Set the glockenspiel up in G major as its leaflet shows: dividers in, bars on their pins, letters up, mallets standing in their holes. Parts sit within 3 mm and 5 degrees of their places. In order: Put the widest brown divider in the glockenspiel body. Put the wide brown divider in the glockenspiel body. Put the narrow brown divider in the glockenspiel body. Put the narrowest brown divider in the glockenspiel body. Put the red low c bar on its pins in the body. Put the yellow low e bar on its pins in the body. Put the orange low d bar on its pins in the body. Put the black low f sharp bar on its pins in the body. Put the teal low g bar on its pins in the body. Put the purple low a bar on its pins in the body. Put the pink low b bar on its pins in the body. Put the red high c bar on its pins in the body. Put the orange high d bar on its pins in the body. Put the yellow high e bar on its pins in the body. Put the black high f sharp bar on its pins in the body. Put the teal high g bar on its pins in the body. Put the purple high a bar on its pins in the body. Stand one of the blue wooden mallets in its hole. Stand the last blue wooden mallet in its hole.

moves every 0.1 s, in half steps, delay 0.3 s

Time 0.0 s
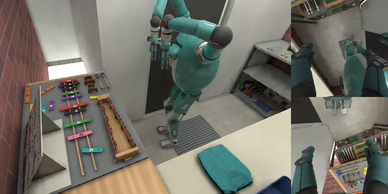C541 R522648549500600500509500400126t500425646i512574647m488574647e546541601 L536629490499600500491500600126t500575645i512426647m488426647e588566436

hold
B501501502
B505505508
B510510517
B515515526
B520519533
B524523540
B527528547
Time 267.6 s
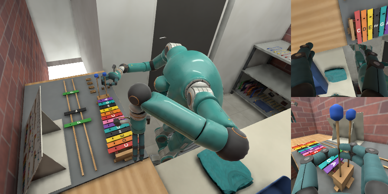C541 R447669471458498409409502542002t500489629i512508630m488508630e531684568 L501641350499600500489500599126t500575645i512426647m488426647e568601321

R509498516
R515498533
R521498548
R525498553
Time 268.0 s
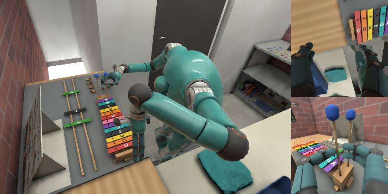C541 R448669472458498409409501542015t500484629i512515630m488515630e532685567 L501641350499600500489500599126t500575645i512426647m488426647e568601321

R524498550
R518498537
R511498524
hold
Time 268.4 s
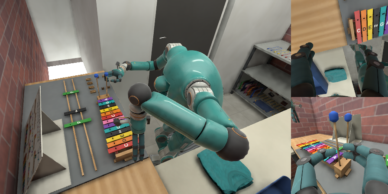C541 R453669482458498409409501542015t500483629i512515631m488515630e540684571 L501641350499600500489500599126t500575645i512426647m488426647e568601321

R501500502
hold
R500500500
hold
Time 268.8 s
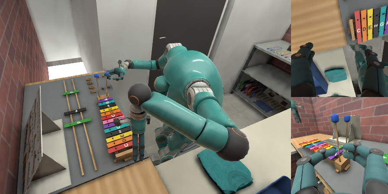C541 R455668487458497409409501542015t500483629i512515631m488516630e545684573 L501641350499600500489500599126t500575645i512426647m488426647e568601321

hold
R498500492502500499500
R493500483
R489498468
R486498454502500501500
R483498451504500501500
R484498457
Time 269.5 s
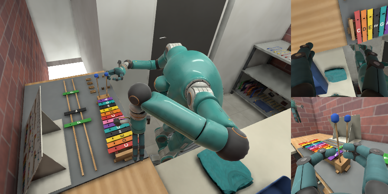C541 R454668485458498409409501542015t500483629i512515631m488516630e543683573 L501641350499600500489500599126t500575645i512426647m488426647e568601321

R487500466
R489500476
R493500483
R495500489
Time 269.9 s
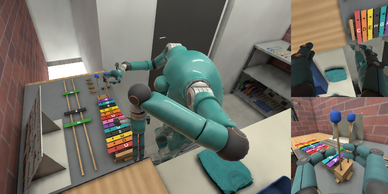C541 R451668475458500409409500542015t500483629i512515631m488516630e534682571 L501641350499600500489500599126t500575645i512426647m488426647e568601321

hold
R499500498
Rt500505500i500496500m500496500
Rt500506500i500495500
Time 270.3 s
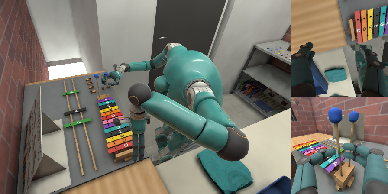C541 R449668471458500409409500542015t500483629i512515631m488516630e531682570 L501641350499600500489500599126t500575645i512426647m488426647e568601321

Ri500495500m500496500
Rt500504500i500495500m500496500
Rt500503500i500495500m500496500
Rt500503500i500495500m500496500
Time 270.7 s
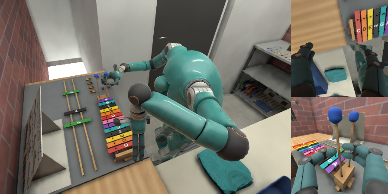C541 R449668471458500409409500542010t500487629i512513631m488513630e531682569 L501641350499600500489500599126t500575645i512426647m488426647e568601321

Rt500503500i500495500m500495500
Rt500499500i500500499
Rt500501499i500498499m500500499
Rt500503497i500497498m500498498
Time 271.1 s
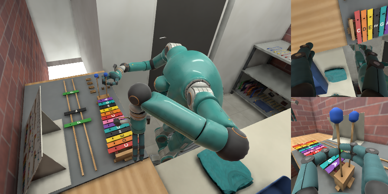C541 R449668471458500409409500542001t500490630i512508631m488509630e531682570 L501641350499600500489500599126t500575645i512426647m488426647e568601321

Rt500506496i500496498m500497498
Ri500495497m500497498
Rt500507496
R498498501m500496498
